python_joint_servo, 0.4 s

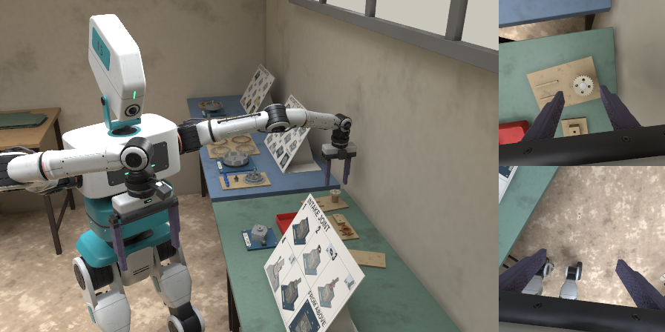R joints 121 28 -103 80 -64 98 -130, 497 -155 1108, 0 0 -100, 0 -100 0, 128. L joints 111 51 118 41 44 73 71, 268 785 904, -4 2 -100, 46 89 0, 66. Torso joints 350. Base. Camera 1370 -538 1756, -71 56 -42, 63 78 -2
right.servo_j([2.118, 0.494, -1.793, 1.391, -1.109, 1.704, -2.267])
right.gripper.move(0.128)
left.servo_j([1.937, 0.885, 2.052, 0.716, 0.768, 1.281, 1.247])
left.gripper.move(0.066)
torso.move(0.350)
base.move(0.000, 0.000, 0.000)

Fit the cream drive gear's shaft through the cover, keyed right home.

left.servo_j([1.935, 0.884, 2.055, 0.714, 0.770, 1.277, 1.249])
